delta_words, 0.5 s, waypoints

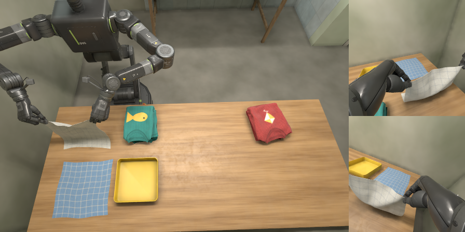R -646 845 365, 38 91 -14, 3 -16 -99, 0, tips 11 42 125, 17 51 126, 6 45 63, -10 43 56, -22 42 51. L -415 844 373, -57 81 -16, -4 16 99, 0, tips 15 -41 125, 17 -51 125, 7 -45 63, -10 -43 56, -22 -42 51. Base. Camera 1074, -1 91 42, 100 1 0

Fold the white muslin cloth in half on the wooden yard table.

R left 2 down 29 away 45 tipnear 3 open 1t507525489i505475489m500499500r500500500l501500501 L left 2 down 29 away 45 tipnear 3t503475489i505523489m500500500r500500500l501501500 B500500500
